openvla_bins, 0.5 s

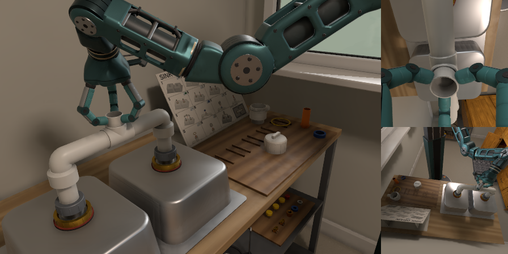R -165 -11 653, 3 90 43, 21 41 -89, 32, tips 0 -25 136, 21 12 136, -21 12 135. Base. Camera 553, -4 -90 -43

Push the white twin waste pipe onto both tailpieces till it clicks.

128 135 131 128 128 127 30 128 128 128 128 128 128 128 128 128 128 128 128
